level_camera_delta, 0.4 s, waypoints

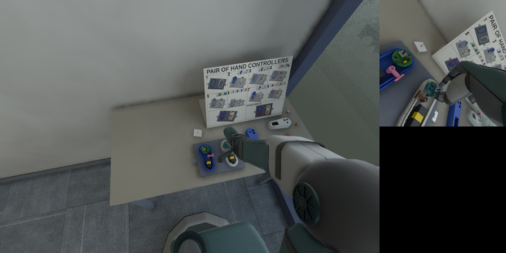R 184 705 317, 19 98 4, -19 0 98, 7, tips 15 31 124, 15 63 125, 7 43 72. Base. Head 77 60. Camera 764, 0 87 50, 100 0 0

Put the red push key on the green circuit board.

R558460500502510498502t500498500i500501500m500500502 B500500500
